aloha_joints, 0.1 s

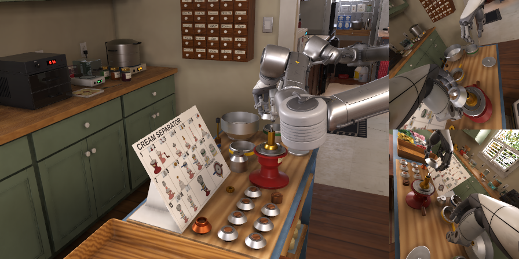R joints 45 68 -45 141 59 -70 40, 522 -189 267, 0 0 -100, 76 65 0, 30, tips 15 28 134, 26 74 135, 7 74 136, -11 43 71. L joints 58 54 -48 129 72 -75 34, 542 84 280, -15 3 -99, -64 76 12, 52, tips 13 -16 134, 26 -85 135, 7 -84 135, -11 -47 60. Torso joints 807. Base. Camera 267 1254 679, 41 -84 -35, -90 -43 -2
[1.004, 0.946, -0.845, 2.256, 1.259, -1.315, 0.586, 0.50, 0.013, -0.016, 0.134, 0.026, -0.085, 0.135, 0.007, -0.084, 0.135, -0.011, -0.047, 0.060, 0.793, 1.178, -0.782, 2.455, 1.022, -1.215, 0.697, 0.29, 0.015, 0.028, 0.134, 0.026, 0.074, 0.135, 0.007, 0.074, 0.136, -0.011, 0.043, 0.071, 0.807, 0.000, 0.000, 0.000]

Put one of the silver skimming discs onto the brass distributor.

[1.033, 0.873, -0.881, 2.185, 1.243, -1.324, 0.588, 0.36, 0.014, -0.038, 0.130, 0.025, -0.071, 0.133, 0.007, -0.074, 0.132, -0.011, -0.046, 0.060, 0.794, 1.177, -0.782, 2.457, 1.021, -1.217, 0.701, 0.29, 0.015, 0.028, 0.134, 0.026, 0.074, 0.135, 0.007, 0.074, 0.135, -0.011, 0.044, 0.071, 0.807, 0.000, 0.000, 0.000]
